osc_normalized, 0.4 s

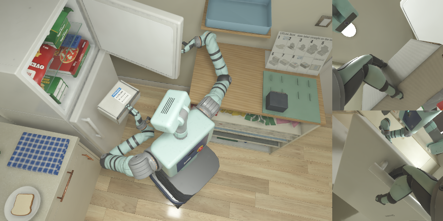R 442 -370 1272, 90 43 -9, -43 90 0, 48, tips 13 9 104, 18 70 106, 3 70 105. L 370 77 1150, 95 19 24, 23 9 -97, 67, tips 12 6 105, 17 -73 108, 3 -74 107. Base. Camera -192 285 2250, 33 -29 -90, -68 -73 -1

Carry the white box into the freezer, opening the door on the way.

[0.003, 0.014, 0.006, 0.000, 0.000, 0.000, -0.21, 0.000, 0.000, 0.000, 0.000, 0.000, 0.000, 0.000, 0.000, 0.000, 0.000, 0.000, 0.000, 0.000, 0.000, 0.000, -0.29, 0.000, 0.000, 0.000, 0.000, 0.000, 0.000, 0.000, 0.000, 0.000, 0.000, 0.000, 0.000]
